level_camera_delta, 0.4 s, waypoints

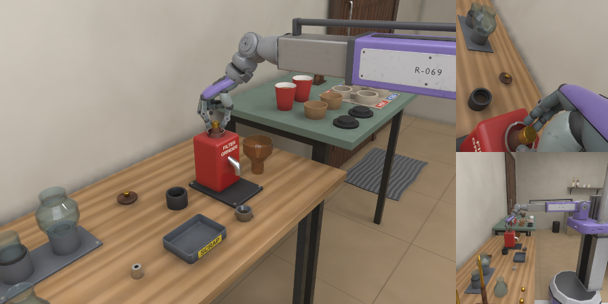R -45 411 985, 2 100 -1, -99 2 10, 27, tips 15 27 122, 23 69 122, 6 68 122, -8 31 76, -18 31 68. Base. Camera 620, -1 46 89, 100 3 0

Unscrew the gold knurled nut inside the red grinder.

R499499499502608500499t500500500i500500500m500500500r499501502l500501503 B500500500
